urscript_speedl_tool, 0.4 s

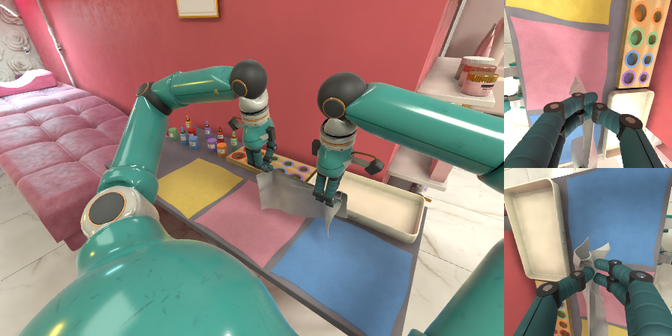R 172 337 405, 15 97 20, -59 25 -77, 0, tips 0 0 142, 12 17 145, -12 15 145. L 28 333 507, 16 97 19, 60 -25 76, 0, tips 0 1 141, 12 5 143, -12 6 143. Base. Camera 503, -1 55 83, 100 2 0

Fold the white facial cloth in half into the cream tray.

speedl(in_tool([0.103, -0.041, 0.009, 0.01, 0.00, 0.00]), a=5) # right
rq_move(255) # right
set_thumb([0.000, 0.000, 0.000]) # right
set_index([0.000, 0.000, 0.000]) # right
set_middle([0.000, 0.000, 0.000]) # right
speedl(in_tool([-0.103, 0.042, 0.014, -0.02, 0.00, 0.00]), a=5) # left
rq_move(255) # left
set_thumb([0.000, 0.000, 0.000]) # left
set_index([0.000, 0.000, 0.000]) # left
set_middle([0.000, 0.000, 0.000]) # left
set_base([0.000, 0.000, 0.000])
